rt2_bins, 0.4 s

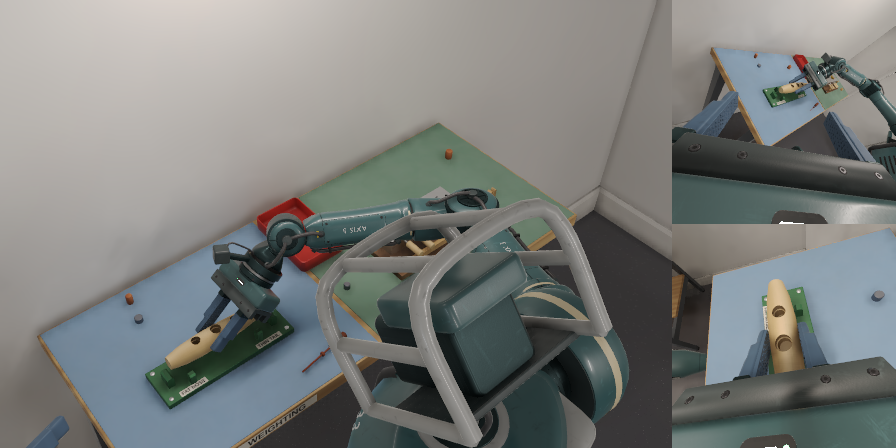R 502 54 66, 0 77 -64, 100 0 0, 35. L 390 376 247, 54 -76 -38, -63 -65 41, 110. Base. Camera -238 386 1087, 56 -45 -70, -63 -78 0

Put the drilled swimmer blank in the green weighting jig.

0 129 128 125 128 128 128 253 128 128 128 128 128 128 0 128 128 128
